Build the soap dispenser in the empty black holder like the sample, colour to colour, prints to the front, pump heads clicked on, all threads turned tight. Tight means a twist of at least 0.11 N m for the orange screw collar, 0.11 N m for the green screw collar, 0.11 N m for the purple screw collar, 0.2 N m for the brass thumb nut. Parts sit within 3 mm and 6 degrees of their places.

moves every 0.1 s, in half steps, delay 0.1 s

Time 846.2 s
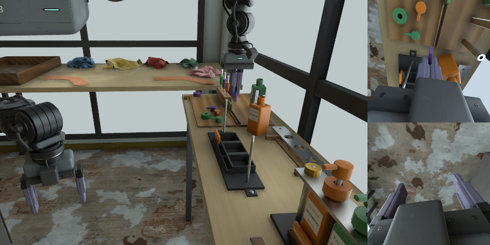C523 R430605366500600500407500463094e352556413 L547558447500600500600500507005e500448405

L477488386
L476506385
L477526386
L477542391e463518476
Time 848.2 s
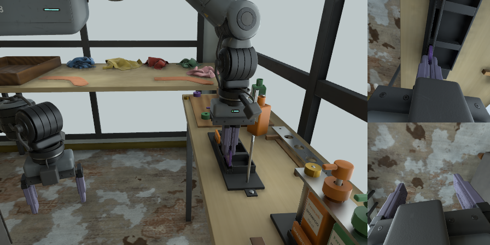C523 R430605366500600500407500463094e352556413 L532577381500600500600500507005e475459388

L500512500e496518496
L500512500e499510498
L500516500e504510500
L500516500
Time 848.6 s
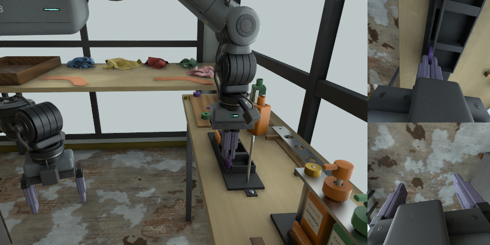C523 R430605366500600500407500463094e352556413 L532580381500600500600500506005e474462388

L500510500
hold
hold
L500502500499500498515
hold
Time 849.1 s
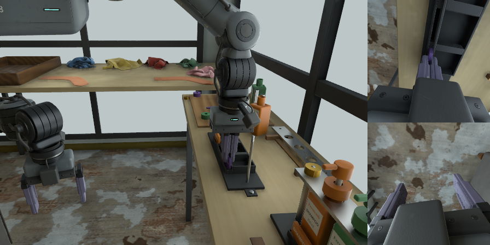C523 R430605366500600500407500463094e352556413 L532581381500600500600500507005e475464388

hold
hold
hold
hold
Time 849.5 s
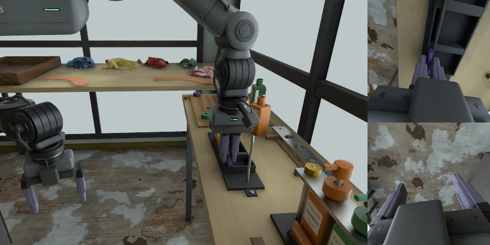C523 R430605366500600500407500463094e352556413 L532581381500600500600500507020e475464387

L500488500
L500470500
L502452508
L504438522
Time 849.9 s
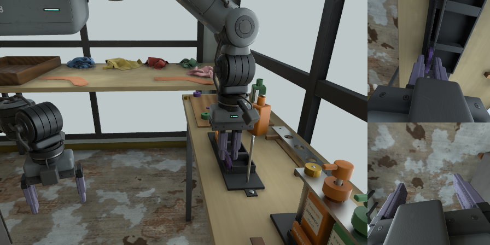C523 R430605366500600500407500463094e352556413 L532578381501600500600499507020e474462387

L509434549
L513442580
L516448599
L519448605e528464520
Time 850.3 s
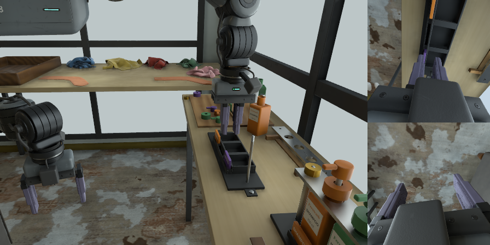C523 R430604366500600500407500463094e352556413 L534565391501600499600499506020e472453389

L519448605
L519450605
L518458607501500502500
L518474612
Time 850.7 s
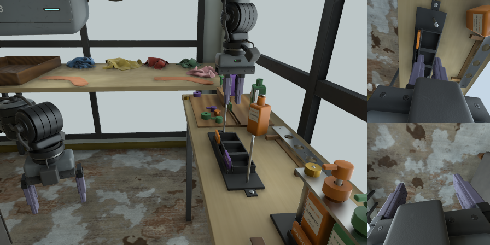C523 R430605366500600500407500463094e352556413 L539553415501600499600499506020e478446393

L519498614e564500533
L518522612
L519536609
L519542609
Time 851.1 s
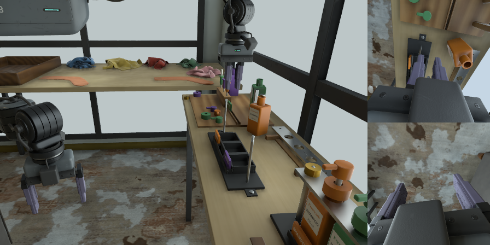C523 R430605366500600500407500463094e352557413 L543552440500600499600500506020e493446400

L520546606
L520548606
L517546606
L516544599e564540571
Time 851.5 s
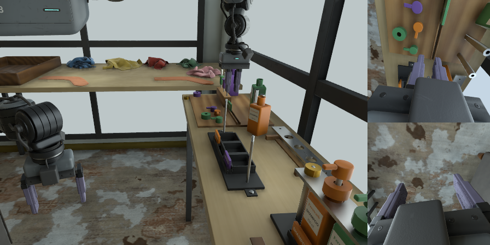C523 R430604366500600500407500463094e352556413 L548562464500600500600501507020e511456412

L513542580e550532564
L511538553
L506524526
L502510508
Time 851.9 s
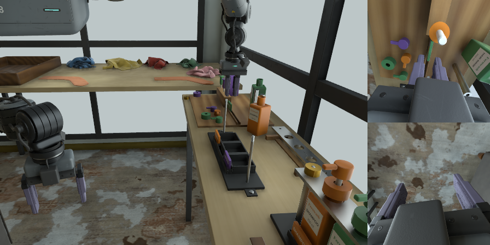C523 R430605366500600500407500463094e352557413 L551572482500600499600500506020e523464426

L500502500
hold
hold
hold
hold
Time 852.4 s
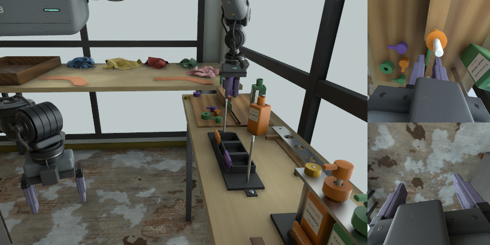C523 R430605366500600500407500463094e352557413 L551573483500600500600500507020e523465427

L501500497
hold
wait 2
L500516500
L498532501
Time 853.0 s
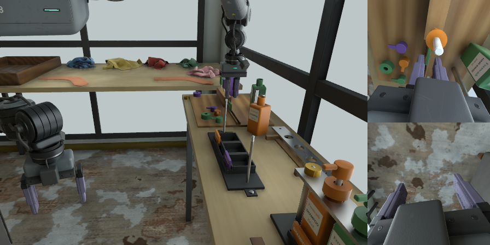C523 R430605366500600500407500463094e352557413 L551573482500600500600500507020e523465426

L496538502
L498534501
L502520499
L500506500
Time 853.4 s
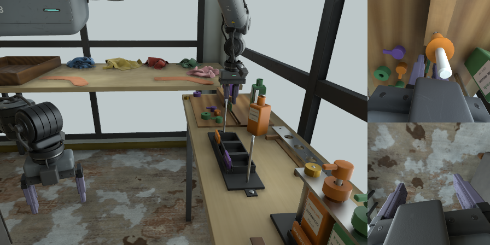C523 R430605366500600500407500463094e352557413 L551580483500600500600500507020e524469428

L500500500
hold
L500500500500500500480
hold
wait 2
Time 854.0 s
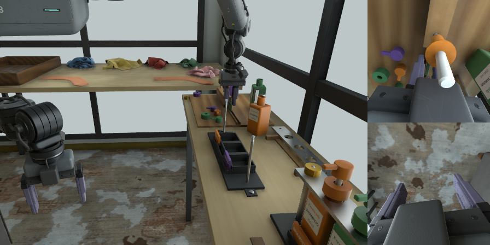C523 R430605366500600500407500463094e352557413 L551581482500600500600500507020e524470428

hold
hold
L500498500
L500486500
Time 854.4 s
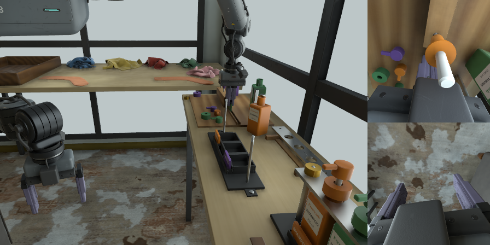C523 R430605366500600500407500463094e352557413 L551581482500600500600500507005e524470428

L499470498
L498450487
L496436473
L487436444
